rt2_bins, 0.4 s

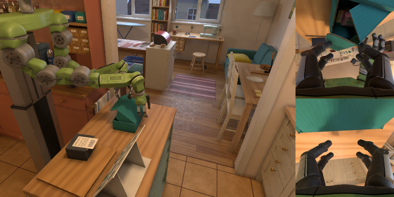R 713 -9 109, 19 17 -97, 3 98 18, 64, tips 19 -40 146, 18 41 147, -18 40 147, -18 -40 147. L 549 75 164, 28 -80 -53, 96 25 13, 64, tips 18 40 147, 18 -40 146, -18 -40 147, -18 40 147. Base. Camera 883 -1008 808, -13 85 -51, 98 17 3

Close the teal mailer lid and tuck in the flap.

0 128 124 108 128 128 121 125 128 128 128 128 128 128 128 128 128 128 128 128 129 128 128 128 127 127 124 128 128 128 128 128 128 128 128 128 128 128 128 128 128 128
